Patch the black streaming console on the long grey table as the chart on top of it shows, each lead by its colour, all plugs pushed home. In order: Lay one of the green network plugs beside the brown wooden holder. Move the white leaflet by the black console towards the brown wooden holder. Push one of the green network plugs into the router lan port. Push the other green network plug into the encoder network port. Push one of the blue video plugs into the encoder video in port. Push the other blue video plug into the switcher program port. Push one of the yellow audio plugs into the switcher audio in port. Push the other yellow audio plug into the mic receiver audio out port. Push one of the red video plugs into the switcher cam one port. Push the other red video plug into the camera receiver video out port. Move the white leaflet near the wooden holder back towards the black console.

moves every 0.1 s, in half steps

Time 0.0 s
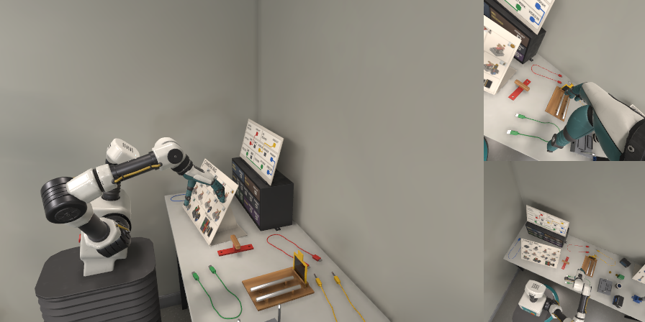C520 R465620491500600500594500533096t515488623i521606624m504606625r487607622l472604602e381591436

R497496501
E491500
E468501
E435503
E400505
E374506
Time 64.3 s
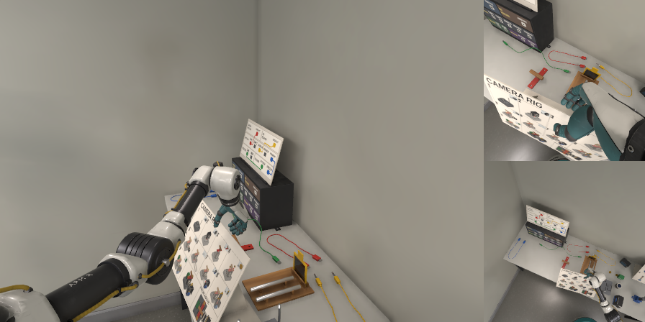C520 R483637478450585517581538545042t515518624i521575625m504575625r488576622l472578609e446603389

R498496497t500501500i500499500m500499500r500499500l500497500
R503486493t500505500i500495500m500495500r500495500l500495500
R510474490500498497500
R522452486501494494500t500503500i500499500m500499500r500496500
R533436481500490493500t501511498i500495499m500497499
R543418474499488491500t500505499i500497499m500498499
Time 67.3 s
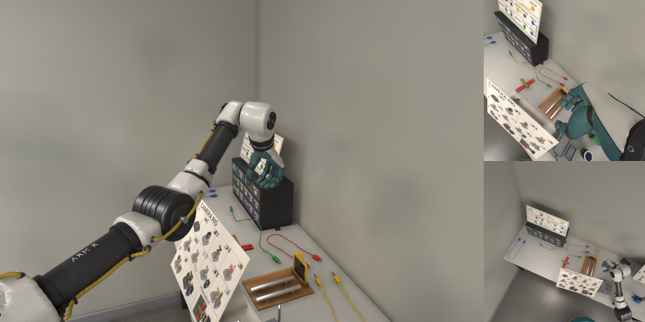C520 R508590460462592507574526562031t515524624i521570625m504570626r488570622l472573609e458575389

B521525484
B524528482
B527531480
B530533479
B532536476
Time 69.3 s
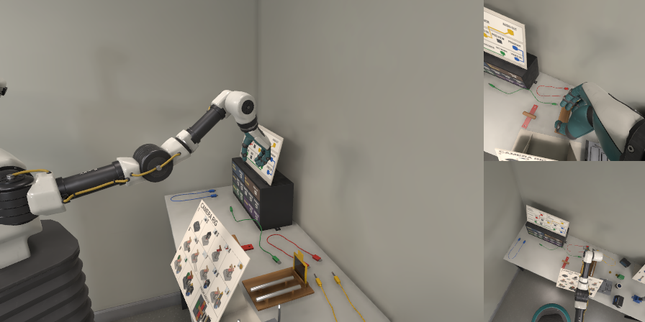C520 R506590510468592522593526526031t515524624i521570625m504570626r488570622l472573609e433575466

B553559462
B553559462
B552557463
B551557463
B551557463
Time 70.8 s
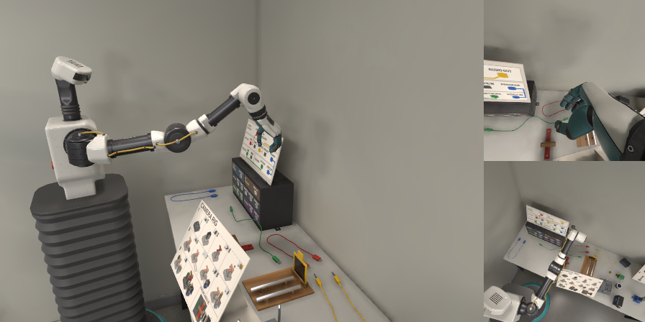C520 R522590549478592532596526492031t515524624i521570625m504570626r488570622l472573609e438576534

B528532479
B526529481
B523526483
B520524485
B517520487
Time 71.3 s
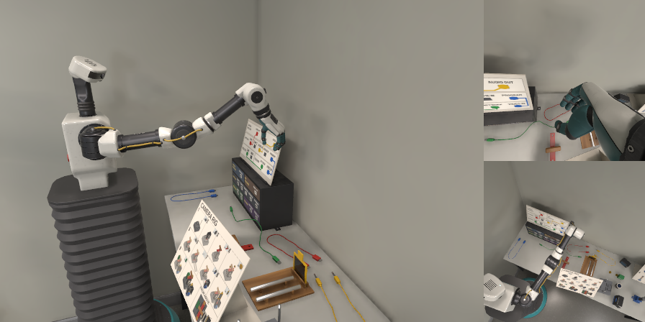C520 R526590555480592533596526486031t515524624i521570625m504570626r488570622l472573609e441576546

B514516490
B511513492
B508509494
B505506496
hold
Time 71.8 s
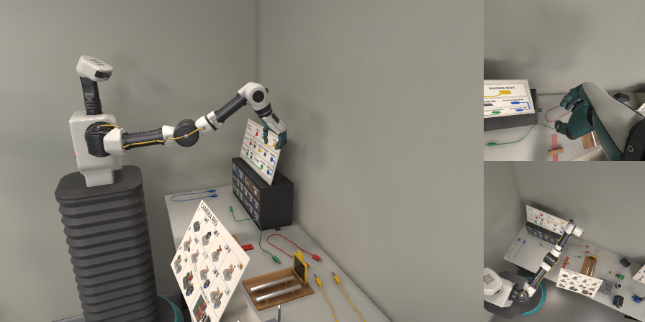C520 R529590558481592533595526483031t515524624i521570625m504570626r488570622l472573609e443576551

hold
hold
R494498502
R496506504e500504500
R496520504e502518498
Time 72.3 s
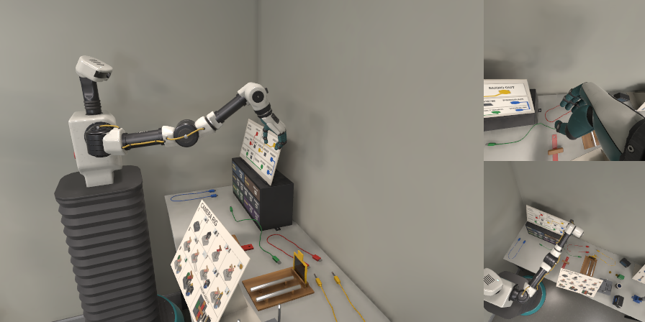C520 R528590558481592534595526483031t515524624i521570625m504570626r488570622l472573609e443576551

R496536504e502536498
R496544502e502548498
R496554500e504560496
R496550500e504556498
R496544502e502548500
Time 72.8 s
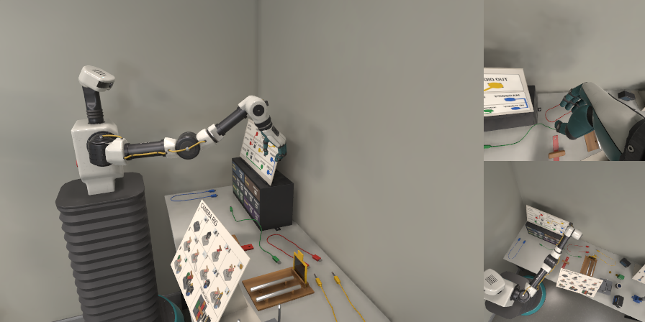C520 R529603558481592533595526483031t515524624i521570625m504570626r488570622l472573609e443590551

R494536502e504542500
R494540502e506548498
R496538502500500500500e506546498
R496542502e506548498
R496538500e506548498
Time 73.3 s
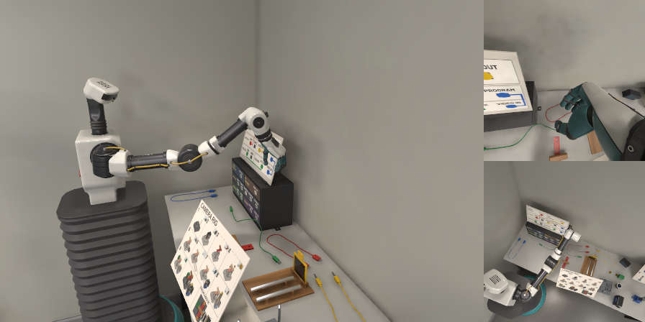C520 R529615558481592533595526483031t515524624i521570625m504570626r488570622l472573609e445603551

R496540500e506550498
R496538500e506550498
R494532502e508546498
R494522502e508538500
hold
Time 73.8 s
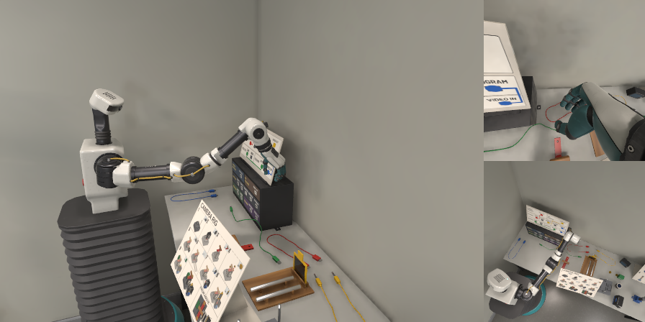C520 R528625558481592533595526483031t515524624i521570625m504570626r488570622l472573609e446616551

hold
R494490500
hold
hold
R498500502
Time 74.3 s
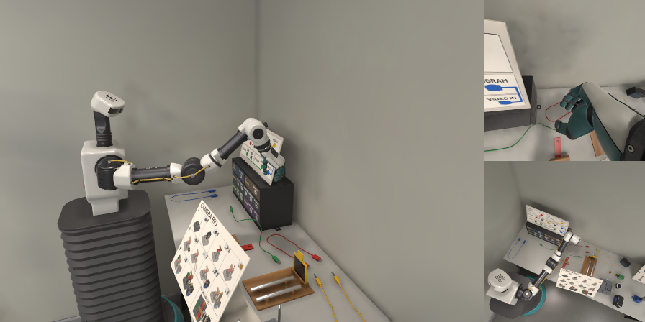C520 R528624558481592533595526483031t515524624i521570625m504570626r488570622l472573609e446617551

Rt500498501i500503501m500498499
Rt500489502i499513502m500487491r500492496l501497500
Rt500477501i497522501m501478475r501477482l504482494
Rt500471499i495529498m502477458r502470461l507468476
Rt501476497m503489462r502481455l506472458
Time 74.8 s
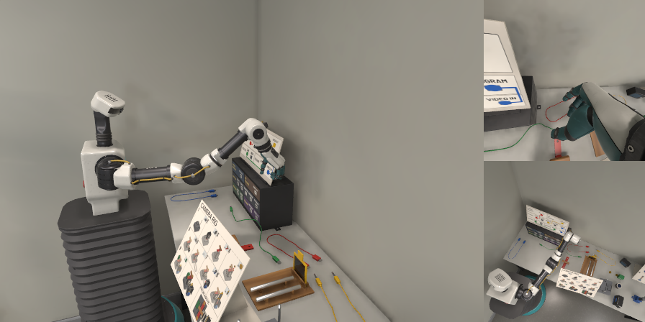C520 R528625558481592533595526483053t515502626i518594627m506546597r489545600l477551600e447617551

Rt501486497i498512497m501497481r501495470l502487463
Rm499500492r501500488l499500479
Rl500501492
Rt499503501i499498501m500500497r500500496l501500496
R498506500496500498500t499516501i499489501
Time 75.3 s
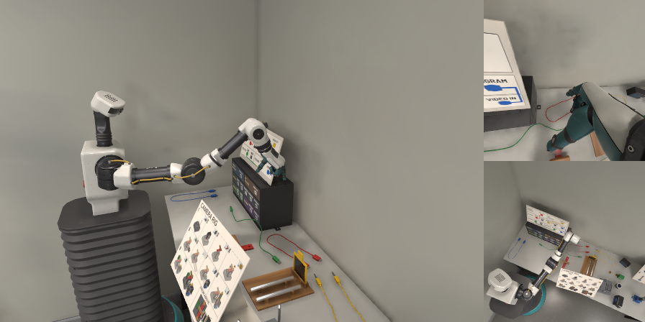C520 R528625558481592533595526483071t515489623i516605624m506543575r490539569l479539561e446617551

R500518498492498496500l500500499
R500540494486494492500t500511500i500488500
R502562490478490489500t500510500i500488500
R499586484468488487500t500514500i500487500
R495600482460484485500t500513500i500488500
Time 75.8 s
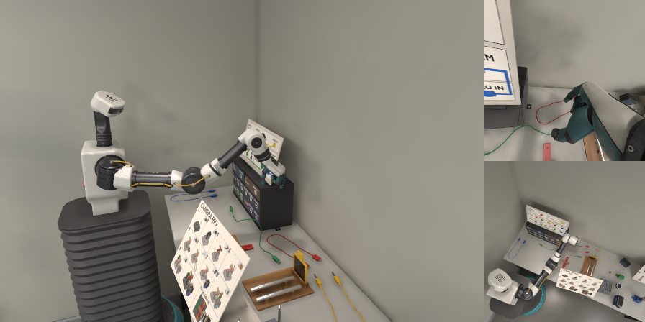C520 R529638555486598518598516485037t515511625i515584625m506543574r490540567l479539559e445630552

R485604477457482485500t500510500i500488500
R479604473455480484500t500501500i500496500
R477598465456480487500t501506499i501492499m500500499r500501498l500500499
R481594459456478489500t500503500i500496500m499500500r500501499l501500500
R490592450456478489500t500504500
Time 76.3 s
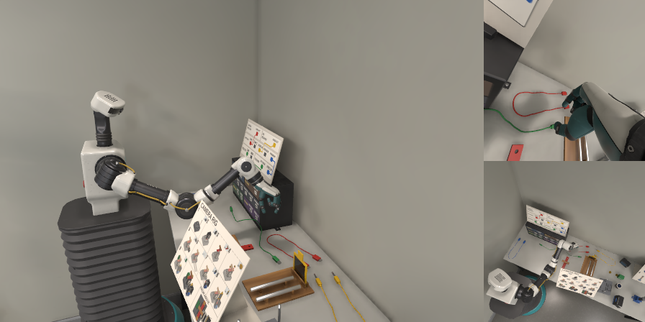C520 R526664545500598478600500500020t515522624i515571625m506543574r490540565l479539559e435659551

R500590442458478491500t500506499i500495499
R504586436458478493500t500501500i500499500m500500501
R506582434458476493500t501506499i501494499m501500500
R502576438460476493500t500498501i500501501
R500564446462478495500
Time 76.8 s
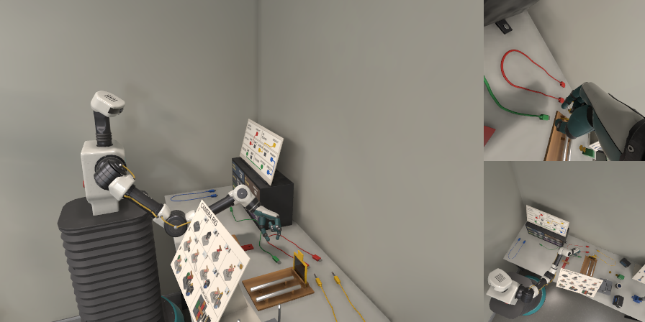C520 R528686528514583446598497521013t515527624i516567625m506543574r490541566l479539559e424674542

R497546460470482497500
R497528476480488497500t500499500i499501500
R496510488490494498500
hold
R498496500
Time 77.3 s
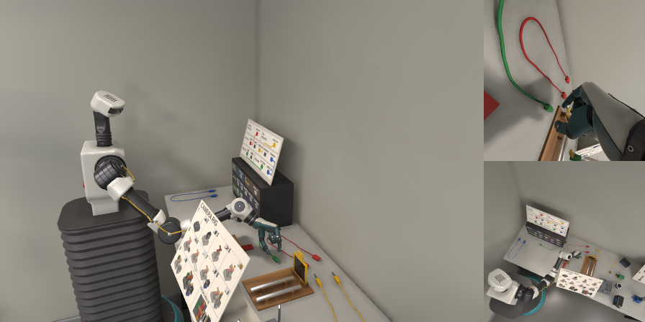C520 R528693521521573435595499530017t515524625i515570626m507543574r490541566l479539559e420678538

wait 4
R500496502
hold
hold
hold
R498506502500496500500
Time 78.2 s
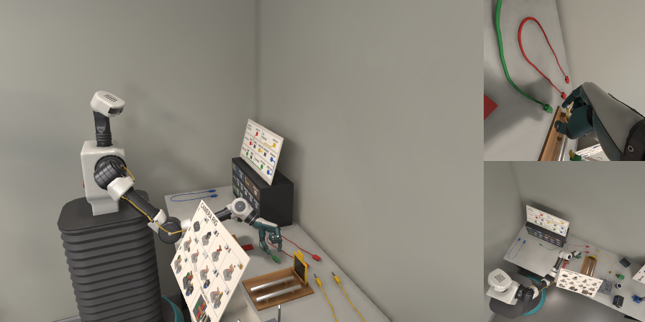C520 R529693521521573435595499530017t515524625i515570626m507543574r490541566l479539559e420678538

R500518506500492498500
R500528508500490498500
R502530508502488498500
R500528506
R498522502500496498500
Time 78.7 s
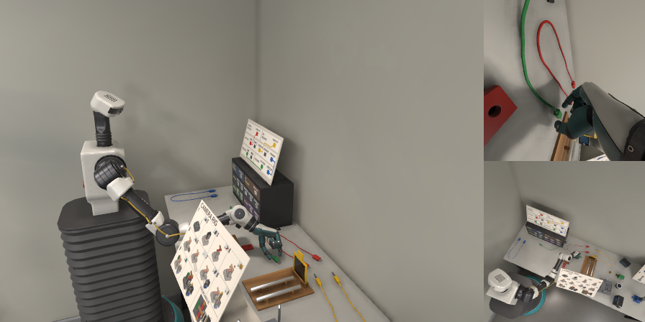C520 R530701523527573438593498538017t515524625i515570626m507543574r490541566l479539559e418680537

R498514502
R498508502
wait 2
R498498500
hold
Rt501506500i500494500
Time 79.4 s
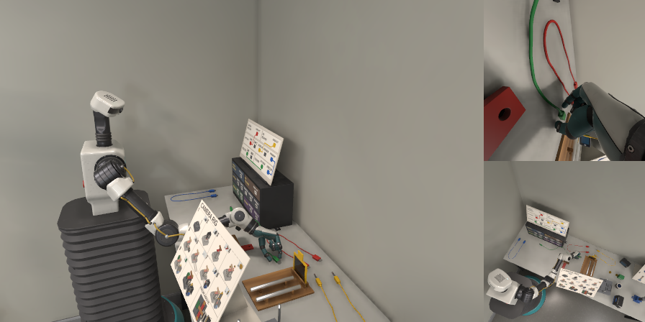C520 R530703523527573438592498538017t514524625i515569626m507543574r490541566l479539559e417681537

hold
Rt501506500i500494500
Rt501506500i500494500
Ri501494500
Rt501506500i501494500
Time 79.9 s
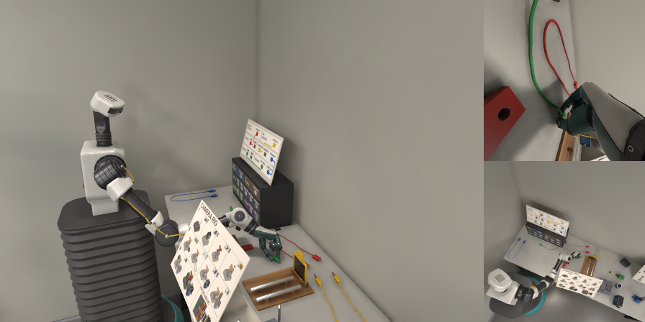C520 R530703523528573438592498538005t514532625i515561626m507543574r490541566l479539559e417680537

Rt501506500i501493500
Rt502508498i502491497
Rt502515494i503484493m500500497r500500497l500500498
Rt503522491i504478490l500500497
Rm500500497r500500497
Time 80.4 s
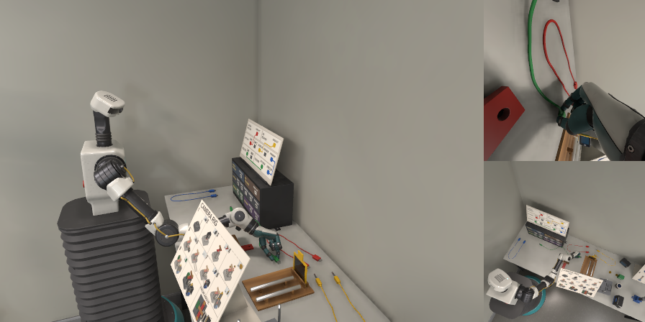C520 R530703523528573438592497538001t515535624i516559626m507543571r490540563l479539557e417681537

Ri504478491m500500497r500500497l501500497
Rm500500497r500500497
Rt502518494i503481493m500500497r500500497l501501498
Rt503520493i504479491m500500497r500500497l500500498
Rt503524491i505475489m500500497l500500498
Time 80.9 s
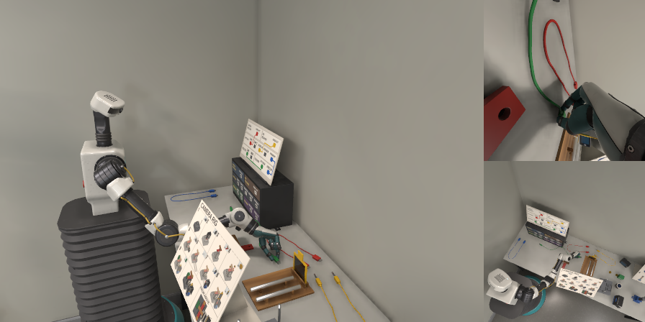C520 R530703523528573438592498538002t514534624i516559626m507544567r490540559l479539553e417681537

R498492502t503526489i505473487m500500497r500501498l500501498
R498484502
R498474506t503523491i504476489m500501498r499501498l500501499
R500466510502498500500t502515495i502483494r499501498
R499460518504496500500t502511497i500486495m500501498l500501499
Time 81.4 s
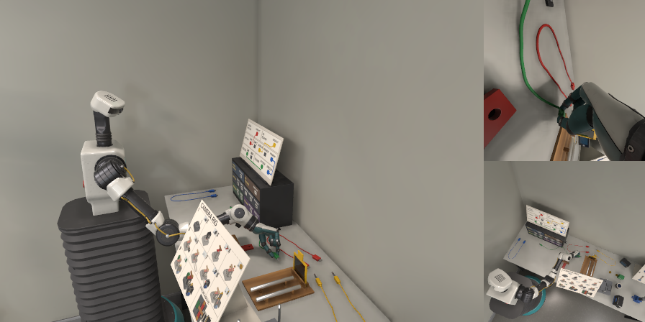C520 R530699524528574439592498539002t514535624i517559626m507545563r490542556l479541551e418680537

R499452524504494500500i500486495r500502499l500501499
R499446530506494500500t503512496
R497440536506492500500
R495434542508488500500
R492426548508484500500
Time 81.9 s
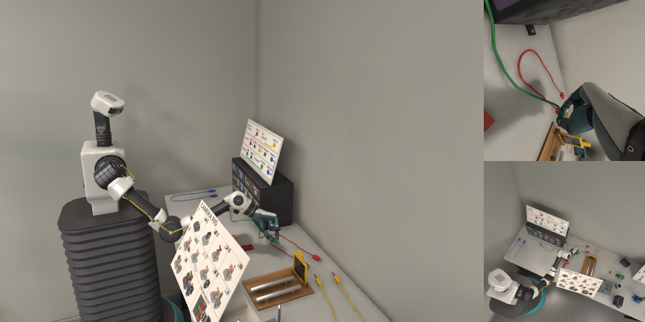C520 R530685533532577445589495546003t515534624i516559626m507545562r490543556l478542551e421678540

R490418554508480500500
R486410562508476498500
R480406567510472498500
R478400571510468498500t501514496i502485495m500500501
R475398575508464496500t501517494i503482493
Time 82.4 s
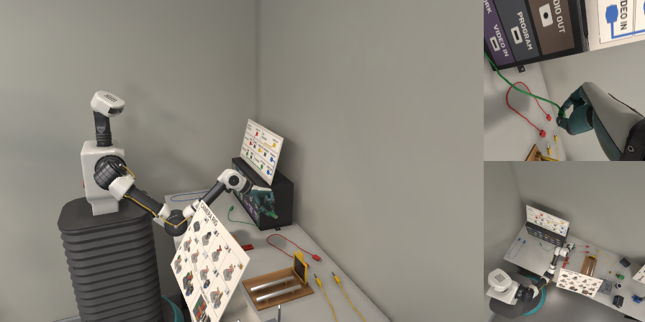C520 R526662550545580461575490565003t515534624i516559626m507545562r490543556l478542551e425673544

R473396581508460494500t502519493i504480492
R471396583508458492500t502522492i504477490
R471394581508456490500t503524491i504475489
R467396579508454488500t504526489i502473486
R465396577506452486500
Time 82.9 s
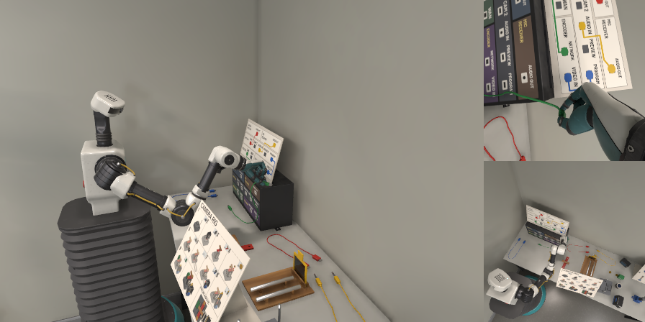C520 R520636571562577486544480588002t513535624i517558626m507545563r490543556l478542550e432664550

R463396577507452484500t506526490i504473487
R459392575507452482500
R458394573507454480500
R458392569507454478500
R462390563507454478500
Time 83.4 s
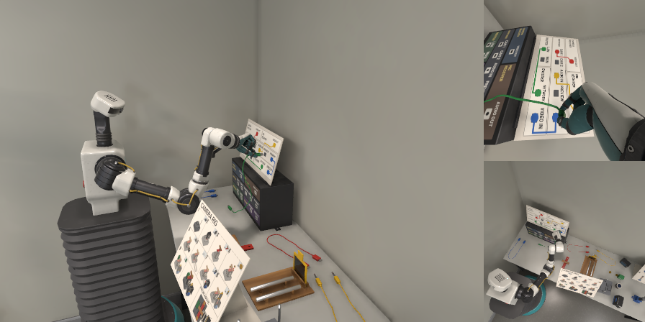C520 R511610591574565518501472596002t513534624i517558626m507545563r490543556l478542550e438653555

R464388557509456478500
R464386553511460476500t506526489
R462384549513462472500
R463384541515464472500
R461382535515466470500
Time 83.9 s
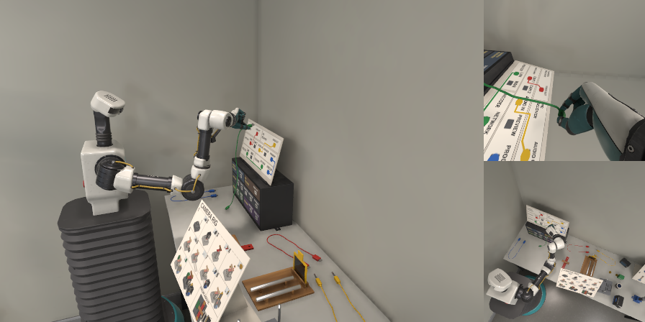C520 R503583603575547546466468588002t514534624i517558626m507545563r490543556l478542550e443637556

R463380529517470471500
R463378525519474471500
R465376517523478471500
R466374511525480469500
R468374503527484471500t506526489
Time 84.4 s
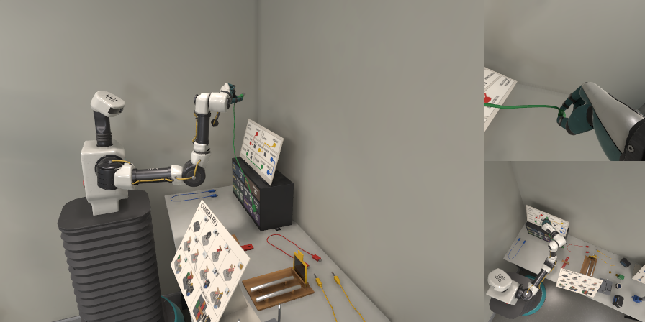C520 R494548609570514570437467570002t514534624i517558626m507545563r490543556l478542550e446621556

R470374497527486471500
R472374489529490473500t506523491i503477490
R475378481531492473500t505520493i502480492
R475384469529494475500t504518494i502482493m500500499
R477394459527496477500t502516495i503484494
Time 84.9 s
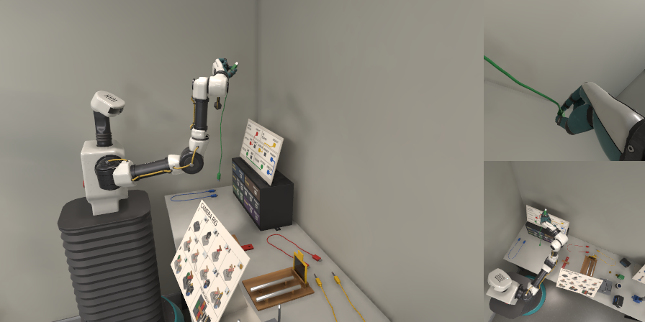C520 R488517604564481574424467556002t518534624i516558626m507545562r490543556l478542550e445605553

R478402447527496479500t500513496i502486495
R480412439525498481500
R482422429523498483500t500513496i502487495
R483432421521498485500
R485442413520500487500
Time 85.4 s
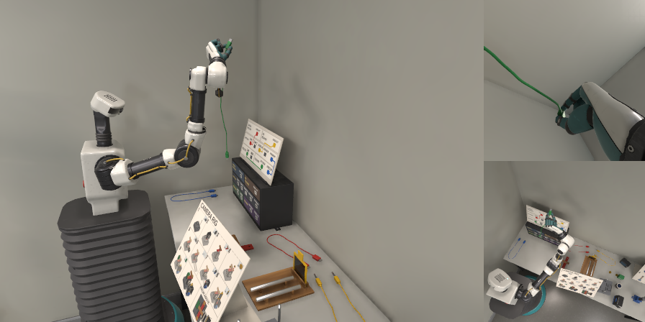C520 R484496586558457569418468548003t517534625i516558626m507545562r490543556l478542550e444594543

R483448405520500487500
R483458397518500487500
R482464391516500487500
R478474385514500486500
R476482383512500488500t499513496
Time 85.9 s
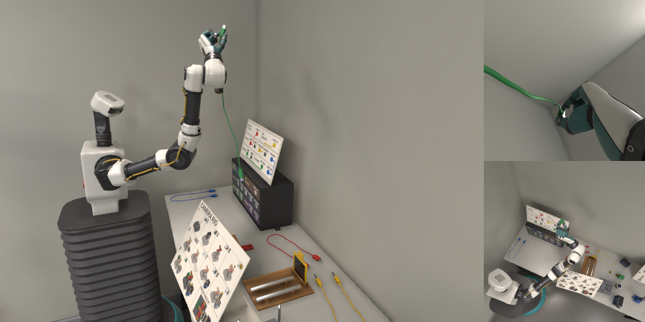C520 R480487558552441561415471544003t517534625i516558626m507545562r490543556l478542550e441590528

R472490385512502488500
R470494391512502488500
R469498401510502488500t500514496i502485495
R469498411510500490500t501517494i503482493m500500501
R469498423510500490500t500513496i502486495
